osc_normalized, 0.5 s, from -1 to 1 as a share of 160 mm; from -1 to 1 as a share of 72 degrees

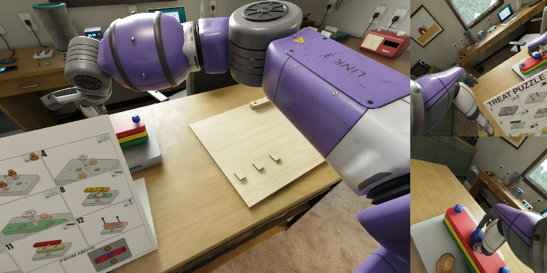R 627 60 118, -1 1 -100, 92 38 0, 16, tips 9 26 123, 17 69 125, 6 45 63, -10 43 55. L 453 398 347, 0 0 -100, -100 0 0, 96, tips 15 12 123, 21 -106 124, 4 -106 125, -13 -107 122. Base. Head -27 45. Camera 178 -36 440, 62 -32 -71, -46 -89 0

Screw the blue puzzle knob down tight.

[-0.010, 0.013, -0.005, 0.007, 0.002, 0.071, 0.99, 0.009, 0.002, 0.001, 0.000, 0.000, 0.000, 0.000, 0.000, 0.000, 0.000, 0.000, 0.000, 0.000, 0.000, 0.000, 0.000, 0.000, 0.000, -1.00, 0.000, 0.000, 0.000, 0.000, 0.000, 0.000, 0.000, 0.000, 0.000, 0.000, 0.000, 0.000, 0.001, -0.001, -0.001, 0.000, 0.000]
